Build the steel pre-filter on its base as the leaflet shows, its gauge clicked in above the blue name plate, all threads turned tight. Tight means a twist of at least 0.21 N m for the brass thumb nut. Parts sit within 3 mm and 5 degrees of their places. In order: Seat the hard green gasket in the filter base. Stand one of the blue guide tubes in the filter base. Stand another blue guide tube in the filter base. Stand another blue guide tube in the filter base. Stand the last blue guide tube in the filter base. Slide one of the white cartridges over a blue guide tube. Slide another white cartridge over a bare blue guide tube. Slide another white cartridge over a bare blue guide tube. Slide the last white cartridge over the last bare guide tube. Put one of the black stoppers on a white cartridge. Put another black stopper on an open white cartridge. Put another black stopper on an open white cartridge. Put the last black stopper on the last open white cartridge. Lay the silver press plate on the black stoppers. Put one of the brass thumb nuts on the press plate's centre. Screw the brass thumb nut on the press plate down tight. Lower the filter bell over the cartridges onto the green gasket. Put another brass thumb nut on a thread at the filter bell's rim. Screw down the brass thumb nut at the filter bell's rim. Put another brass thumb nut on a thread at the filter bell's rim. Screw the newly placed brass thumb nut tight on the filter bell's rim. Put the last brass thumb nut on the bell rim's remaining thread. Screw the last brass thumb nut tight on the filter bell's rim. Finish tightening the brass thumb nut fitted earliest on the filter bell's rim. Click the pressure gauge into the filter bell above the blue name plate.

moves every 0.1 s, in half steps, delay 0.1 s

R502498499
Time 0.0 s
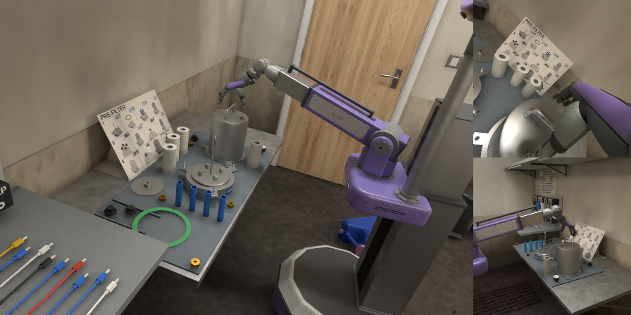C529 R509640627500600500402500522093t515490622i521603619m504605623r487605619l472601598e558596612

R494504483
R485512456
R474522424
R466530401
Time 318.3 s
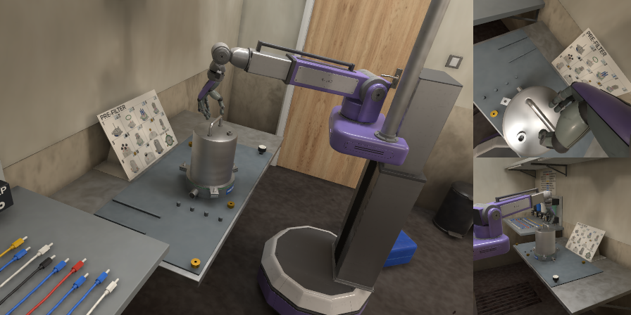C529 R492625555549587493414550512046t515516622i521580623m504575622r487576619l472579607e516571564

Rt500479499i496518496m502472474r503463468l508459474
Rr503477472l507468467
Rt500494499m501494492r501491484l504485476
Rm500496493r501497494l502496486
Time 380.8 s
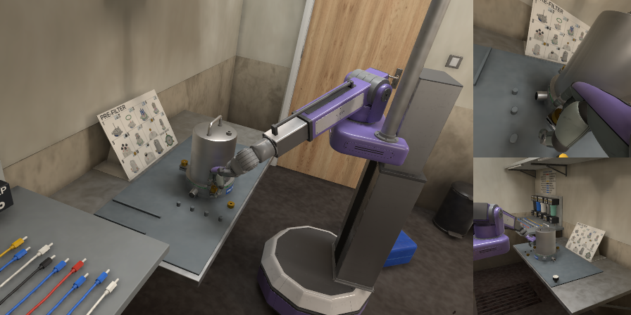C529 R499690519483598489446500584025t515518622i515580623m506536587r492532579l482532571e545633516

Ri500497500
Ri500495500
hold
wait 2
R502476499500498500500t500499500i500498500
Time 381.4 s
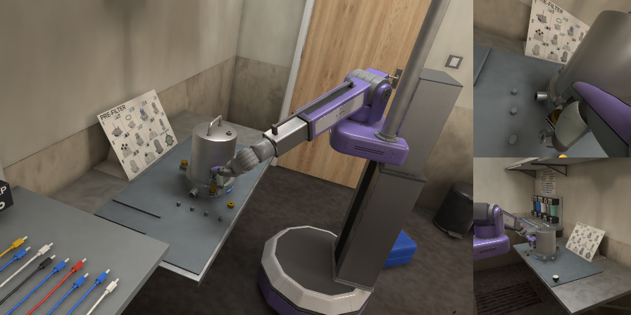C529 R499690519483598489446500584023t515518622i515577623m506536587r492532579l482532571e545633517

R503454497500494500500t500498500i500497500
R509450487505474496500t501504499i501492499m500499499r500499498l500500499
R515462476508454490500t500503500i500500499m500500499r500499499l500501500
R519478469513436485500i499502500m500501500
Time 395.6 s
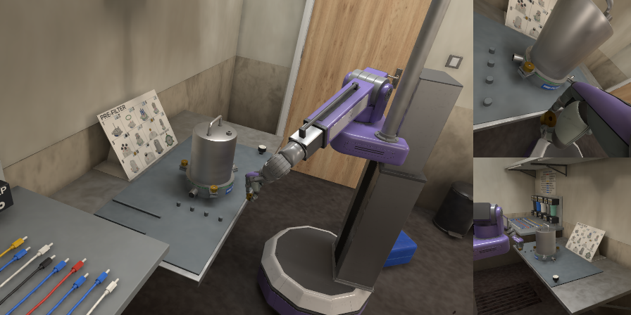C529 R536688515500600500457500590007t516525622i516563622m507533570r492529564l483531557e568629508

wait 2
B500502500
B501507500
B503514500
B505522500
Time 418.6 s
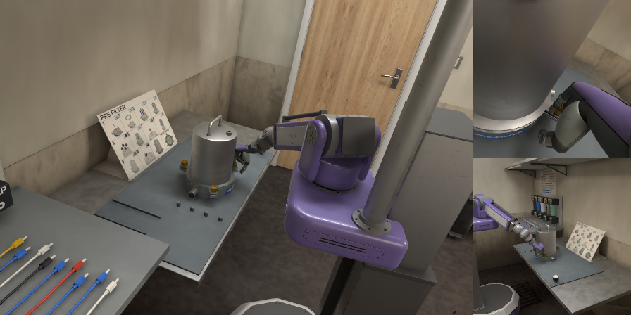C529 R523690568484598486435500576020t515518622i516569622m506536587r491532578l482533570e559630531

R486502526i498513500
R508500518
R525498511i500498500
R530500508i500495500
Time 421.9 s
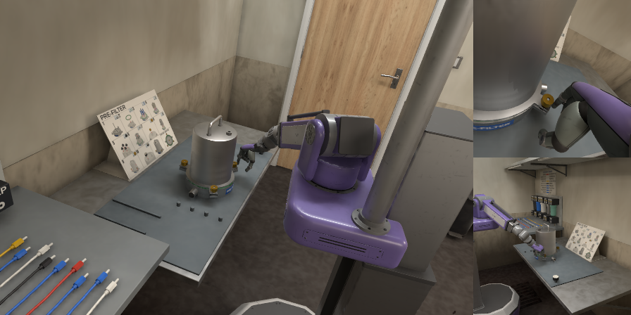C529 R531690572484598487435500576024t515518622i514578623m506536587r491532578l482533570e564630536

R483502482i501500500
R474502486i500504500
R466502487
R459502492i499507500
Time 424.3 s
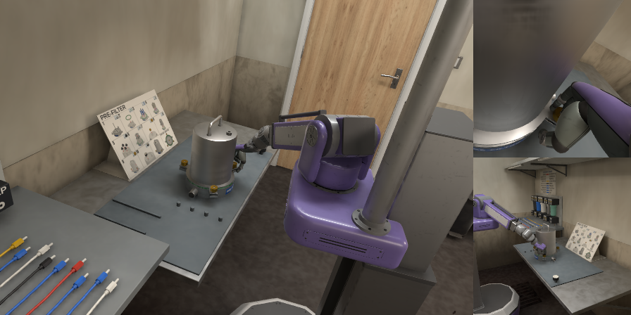C529 R519691570484598486435500576024t515518622i515578623m506536587r491532578l482533570e555631533

R524498509i500499500
R524500509i500496500
R511500515i500495500
R501502522i499493500
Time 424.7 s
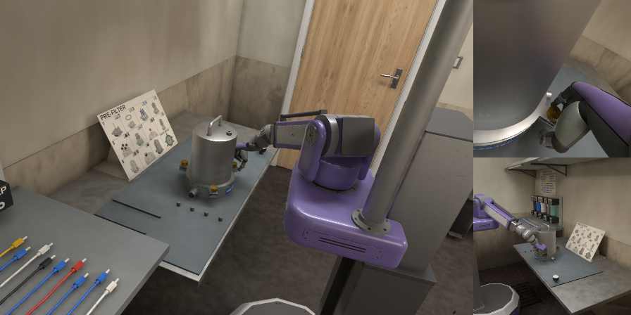C529 R522691573484598486435500576027t515518622i516583623m506536587r491532578l482533570e557631536

R496500515i500493500
Ri500498500
hold
Ri500501500
R501502497
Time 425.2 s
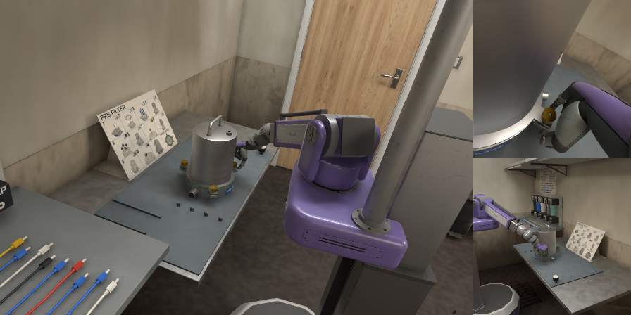C529 R522690576484598486435500576023t515518622i515576623m506536587r491532578l482533570e557631539

hold
hold
R501502497
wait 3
R500502500503480501500t500503500i500497500
R496502502505456502500t500504500i500495500m500500499
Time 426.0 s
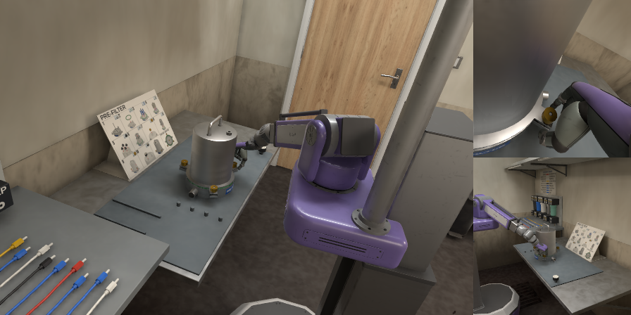C529 R522691576484598486434500575023t515518622i515576623m506536587r491532578l482533570e557631539

R495502503507434506500t501516497i502484498m500499497r500499497l501499498
R493500503506424508500t500501500i500499500m500501500r500499500l500500501
R495500503506418508500t499498500i499503500m500501501l500500501
R496500500504418509500t499494501r500500501
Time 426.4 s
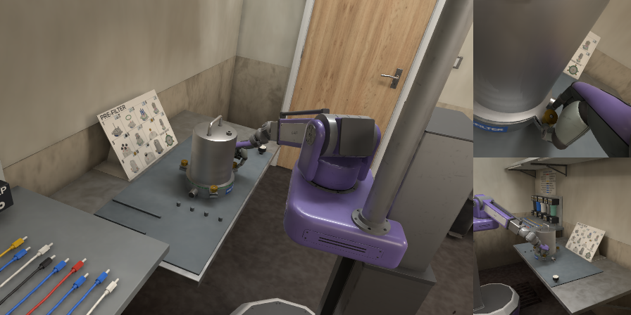C529 R520691576488598484408495539013t516525621i516570623m506536586r491531578l482532570e559633549

R497500499502418510500m500500501
R500500500501422511500
R502498499500436509500
R502500499498454505500t500502500i500499500
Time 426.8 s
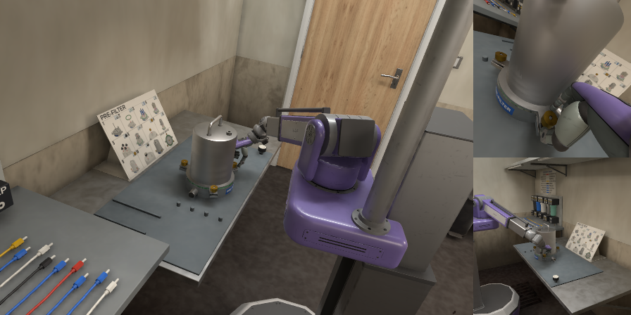C529 R520691576491598481402488486019t515521622i515573623m506537587r491531579l481532570e557635566

R501500497499474503500t500505500i500496500
Rt500505500
Rt500504500i500495500
Rt500499500i500495500
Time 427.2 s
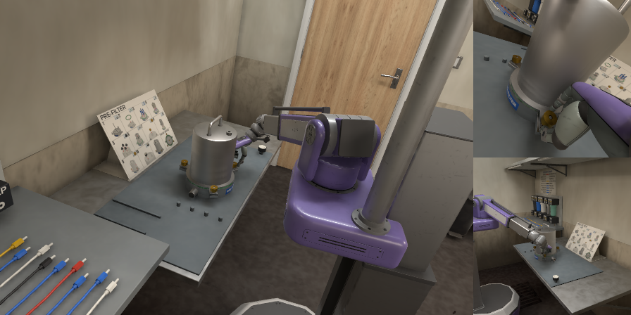C529 R520691576492598479405486471014t515524622i515570623m506537587r491531579l481532570e554636573

Ri500495500
Ri500495500
Rt501507499i501493499m500500499r500500499
Rt502522494i503480495m500498496r500499496l501500497
Rt503530489i505472490l502499496
Rm500498496r500499496
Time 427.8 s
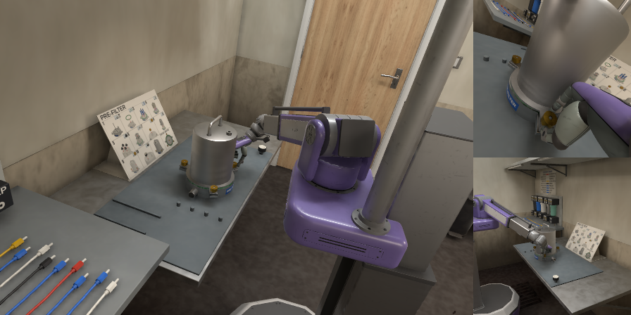C529 R520691576492597479405486471011t515524622i515564622m506536586r491531578l482532570e554636573

R502500499t504529489i505471490m501498496r500499496l502500496
Rt503525491i504475492m501498496r500499496l502500496
Rt504529489i505471490m500499496r500499496l501499496
Rt504527490i505472490m500499496r500499496l501499496
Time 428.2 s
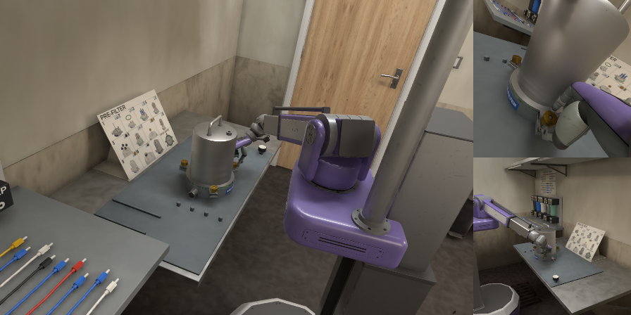C529 R520691576492598479405486471008t514526622i516564622m507533581r492530573l483531564e554636573

Rt504529489i505471490m500499496r500499496l500499496
R502500499501508502500t505534485i506466486m500499496r500499496
R502500499501522502500t506538482i507462483m500499496r500499496l500500498
R504500498500534500500t506539481i507461481m500499496r500500496l500501498
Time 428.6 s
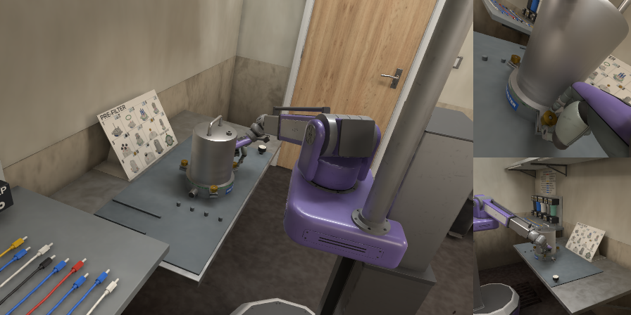C529 R520691576492598480404486474007t514526622i517563623m507532575r492528568l483530559e555636572

R504500498500540500500t507539481m500500497
R504500498501542502500m500500497r500500497
R504500498501542502500t509539481i507461482m500501498r500500497
R504500498501540502500
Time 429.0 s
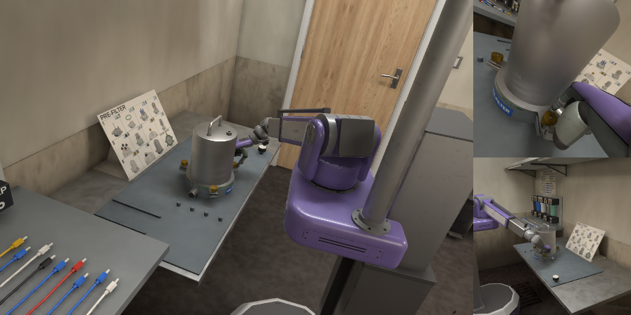C529 R520691576487598483401487500006t512526622i517563622m507532571r492528565l483531557e558636565

R502500499501540502500
R502500499501540502500
R502500499501542502500
R504500498501542502500
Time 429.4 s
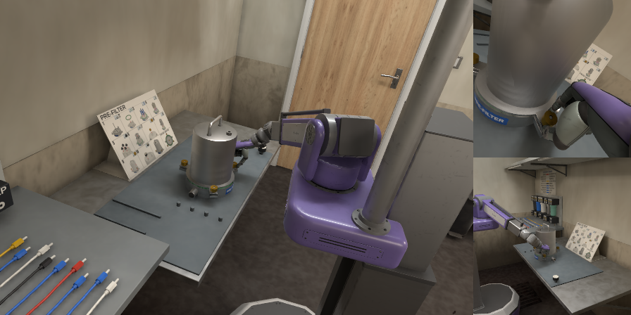C529 R520691576483598486404487526007t512526622i516564623m507532570r492528564l483531557e561635556

R504500498501542502500t511538481i507461482m500500499r500501498
R503500501501536502500
R503500503501526502500
R505500502503518501500
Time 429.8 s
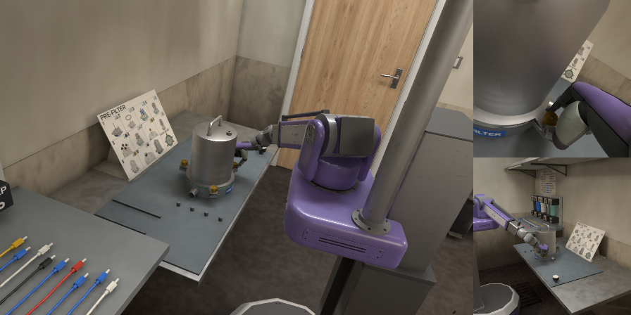C529 R520691576480597491414487549005t514527621i517563622m507532570r492529564l483531556e561635546

R505500502502514499500
R505500502502514499500
R505500502501514502500
R505500502501516502500
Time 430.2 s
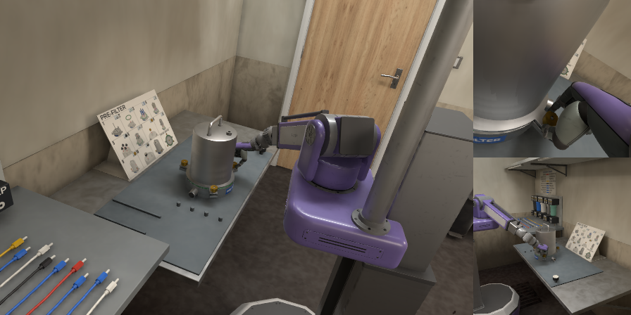C529 R520691576479598493419487557005t514528621i517563623m507532570r492529564l483531556e560634543

R505500502501516502500
R505500502502514499500
R506500504502514499500t510537482
R506500504503514501500
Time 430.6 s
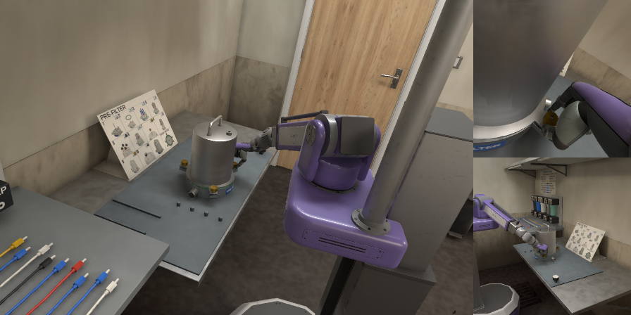C529 R519691576479598495424487564005t514528621i517563623m507532570r492529564l483531556e560634540

R508500503501516502500
R507500501501516502500
R507500501500516500500
R507500501502516499500
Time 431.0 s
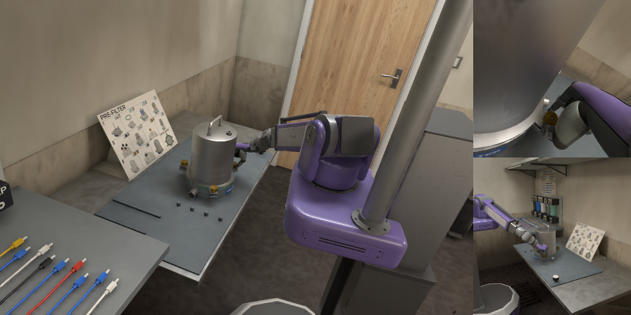C529 R519691576478597497431487571005t515528621i517563623m507532570r492529564l483531556e559634537

R507500501503514501500
R507500501503514501500
R508500503501516502500
R508500503501516502500t511537481
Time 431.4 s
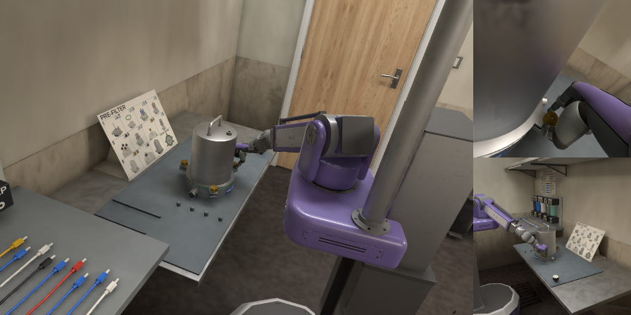C529 R519691576478598499437487576005t514528621i518563623m507532570r492529564l483531556e558634534

R508500503502516499500
R502500499500498500500
hold
hold
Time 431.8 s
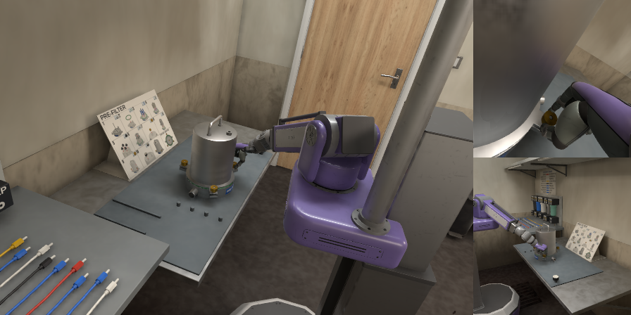C529 R520691577478598499440487579006t517527621i516563622m507532570r492529564l483531556e557634533

R500500496
hold
Rt507531487i506469488
Rt503512496i502488497r500500499
Rt501500500i501500500r500500501
Rt501499500i501500500r499500500
Ri499500500r500500499
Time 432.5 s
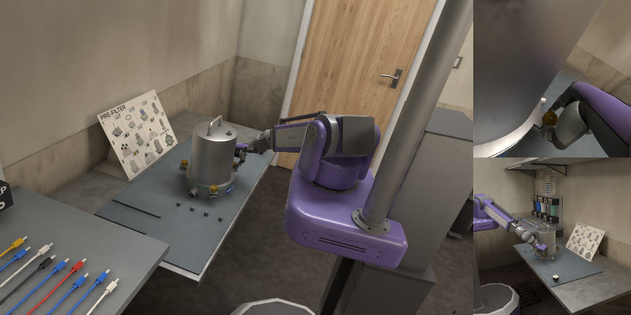C529 R520691576478598499439487578008t516526622i516565623m507532570r493529564l483531557e557634533

Rt501500500r500500499
Rt501498499i500501500
Rt500495499i500506500m500500503r500500503l500500502
Rt499494500i500509500m500499507r499501506l500499506
Rt499497501i500506500m500502508l500500507
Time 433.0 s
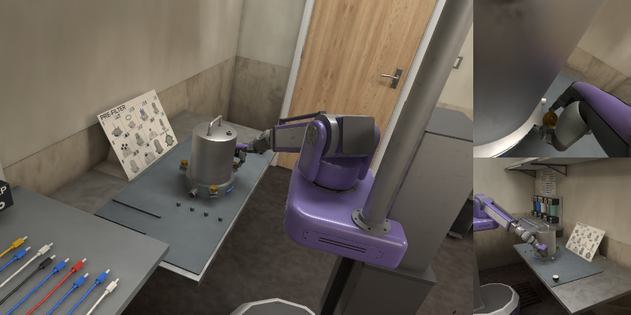C529 R519691576478597499439487578014t517522621i515570623m507532571r493529566l483531558e557634533

Rt499500501m500501506l500501509
Rm499504510r500500505l500501507
Rr500500505l500501506
Rt499501500m500502507r500501504l500501505
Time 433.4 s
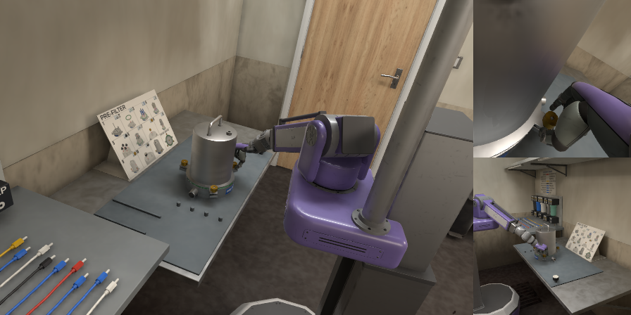C529 R519691576478597499439487578018t516521622i516574623m506535582r492530574l482531567e557634533

Ri499500500m500501503r500501502l500501502
Rr499501502l500501502
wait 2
R504500498496480502500
R504502500490460502500
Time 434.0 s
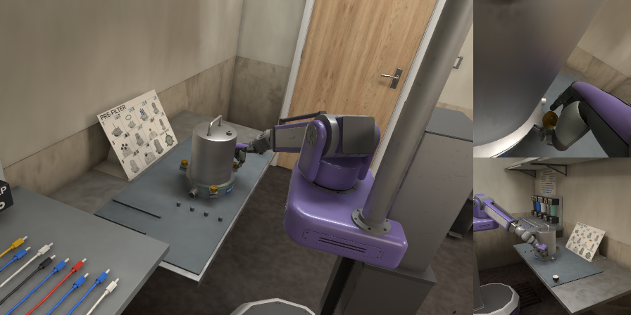C529 R520691576478597499439487578019t515521622i515574623m506536586r491531578l481532570e557634533

R504502505483440501500
R503502505479430498500
R503500505479426497500
R500500504480428496500
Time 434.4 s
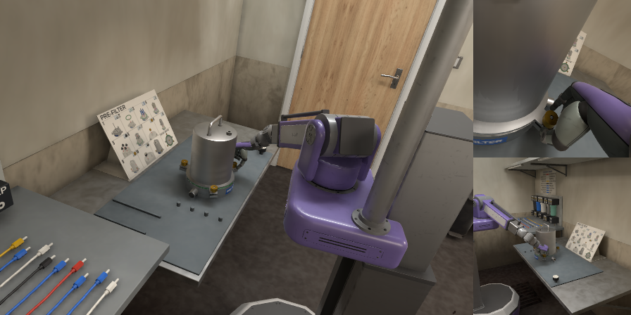C529 R520691576481597483416493554019t515521622i515574623m506536586r491531578l481532570e560634548

R499500503485442496500
R498500501489458496500t500502500i500497500
R500498500492478497500t500505500i500494500
R502500499i500494500
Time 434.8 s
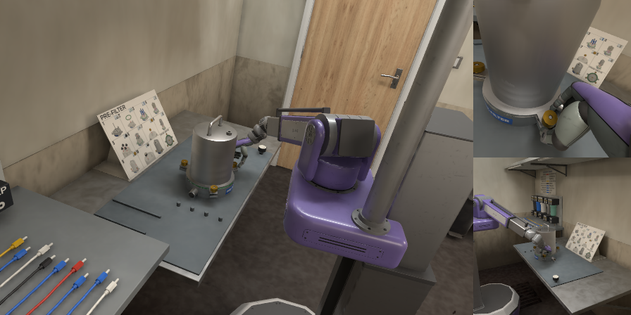C529 R520691577494594468401499517018t515522622i515573623m506536586r491531578l481532570e556635566

Rt500505500i501494500
Rt500504500i501494499
Rt500504500i501494499
Rt501513496i502485497m500499499r500500498l501500499
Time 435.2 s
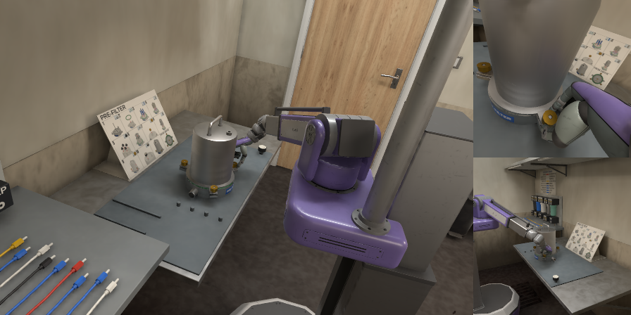C529 R520691577496594466401500513010t515527622i515567623m506536586r491531578l481532570e556635568

Rt503527488i504471491m500498496r501499496l502499496
Rt505538480i507460483
Ri504460482m500498496r500499496l502500496
Rt506537481i499462482m501498496r500499496l502500496
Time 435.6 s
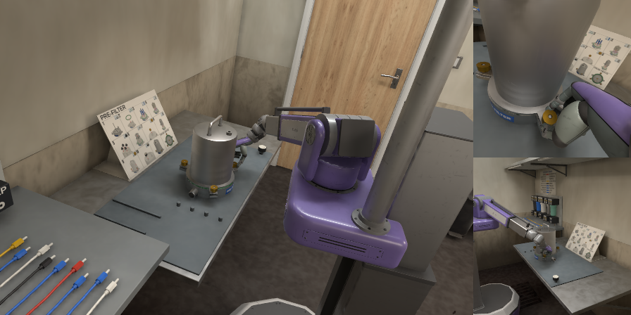C529 R520691577496594466401500513006t516529622i523564623m506535584r492531576l482531568e556635568

Rm501499496r500499496
R503500505503500501500t510537480m500499496r500499496l501499496
Rt510538480m500499496r500499496l500499496
Rm500499496r500499496
